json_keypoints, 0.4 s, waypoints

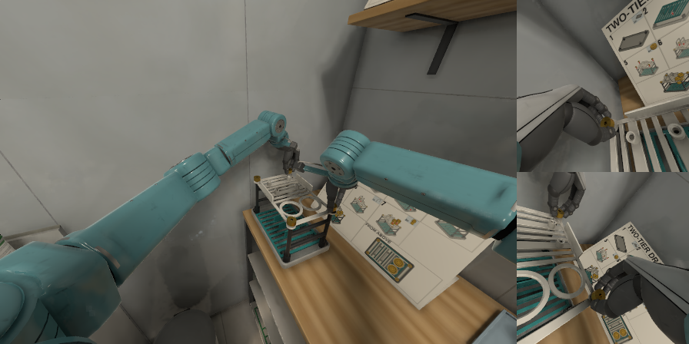R 620 87 186, 0 0 -100, 100 -8 0, 16, tips 14 31 124, 24 61 126, 6 62 125. L 747 280 187, 0 0 -100, -99 14 0, 16, tips 16 -31 124, 24 -62 126, 6 -62 125. Base. Head 34 29. Camera 186 51 508, 73 48 -49, 55 -83 0
{"right": {"points": [620.7, 86.9, 306.1, 602.3, 88.6, 186.2, 638.2, 85.8, 186.1], "thumb": [14.4, 30.7, 124.2], "index": [24.0, 61.0, 125.5], "middle": [5.9, 62.3, 124.8]}, "left": {"points": [746.7, 279.4, 306.9, 729.0, 282.3, 186.9, 764.5, 277.2, 186.9], "thumb": [16.1, -31.0, 124.4], "index": [23.9, -61.5, 125.6], "middle": [5.9, -62.3, 124.9]}, "base": [0.0, 0.0, 0.000], "head": [0.588, 0.511]}

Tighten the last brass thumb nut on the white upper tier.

{"right": {"points": [620.2, 86.7, 306.8, 609.7, 89.4, 186.8, 630.1, 84.5, 186.7], "thumb": [16.4, 43.6, 120.2], "index": [22.5, 52.4, 122.5], "middle": [6.0, 57.3, 122.8]}, "left": {"points": [747.4, 279.0, 307.3, 737.2, 282.5, 187.3, 757.7, 276.2, 187.3], "thumb": [15.3, -45.9, 119.9], "index": [22.4, -52.1, 122.4], "middle": [6.1, -55.8, 122.4]}, "base": [0.1, 0.1, 0.000], "head": [0.583, 0.514]}
